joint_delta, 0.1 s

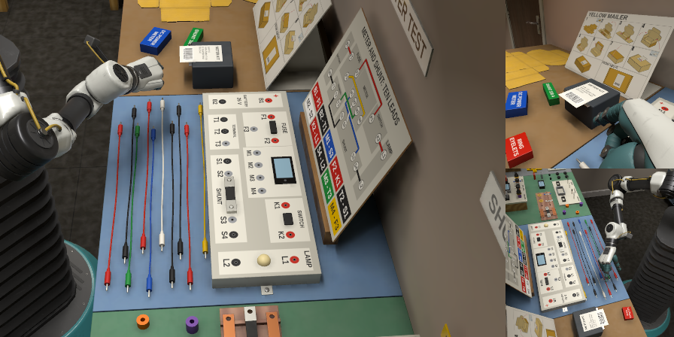R joints -43 57 129 -1 -20 89, 352 -269 126, 31 53 -79, 95 -26 20, 72, tips 15 -12 123, 16 105 124, 6 43 75, -10 40 66, -21 39 60. Torso joints 462. Base. Camera -528 -1319 1131, 57 44 -69, 64 -77 3

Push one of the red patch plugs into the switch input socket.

R494421508463507489499t500500500i500500500m500500500r500500501l500500500 B500500500
